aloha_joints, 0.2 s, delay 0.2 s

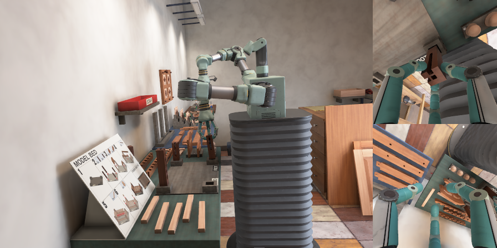R joints -14 132 27 118 -78 93 101, 363 -323 340, 0 0 -100, 0 100 0, 52, tips 0 -34 147, 29 17 147, -29 17 147. L joints 100 19 -99 125 -110 102 -18, 328 58 155, -10 11 -99, -1 -99 -11, 33, tips 0 21 146, 22 -13 146, -23 -13 146. Torso joints 352. Base. Camera 239 1597 506, 13 -98 -17, -99 -12 -8
[1.749, 0.329, -1.720, 2.182, -1.914, 1.788, -0.311, 0.23, 0.000, 0.021, 0.146, 0.022, -0.013, 0.146, -0.023, -0.013, 0.146, -0.251, 2.308, 0.476, 2.053, -1.361, 1.626, 1.765, 0.37, 0.000, -0.034, 0.147, 0.029, 0.017, 0.147, -0.029, 0.017, 0.147, 0.352, 0.000, 0.000, 0.000]

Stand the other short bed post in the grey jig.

[1.745, 0.316, -1.726, 2.157, -1.916, 1.784, -0.323, 0.13, 0.000, 0.017, 0.144, 0.007, -0.009, 0.140, -0.007, -0.009, 0.140, -0.251, 2.308, 0.476, 2.053, -1.361, 1.626, 1.765, 0.37, 0.000, -0.034, 0.147, 0.030, 0.017, 0.147, -0.030, 0.017, 0.147, 0.352, 0.000, 0.000, 0.000]
